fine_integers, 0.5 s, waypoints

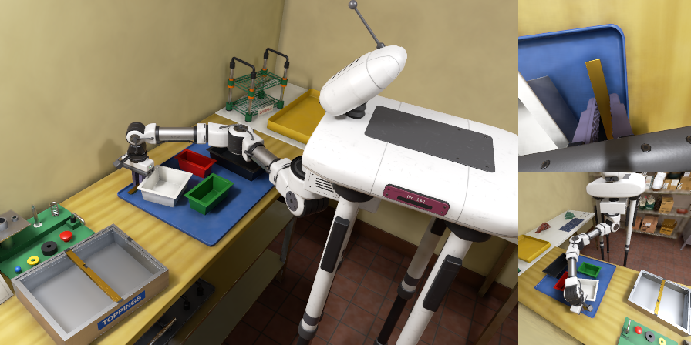R 880 -49 16, 0 1 -100, 100 -4 0, 16. Base. Camera 70 1000 1039, 25 -77 -58, -92 -38 11
87965,-4874,1599,-22571,-21761,-131,1585,0,0,0

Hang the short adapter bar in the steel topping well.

87484,-3706,11730,-22624,-21708,-144,0,-5,-2,0
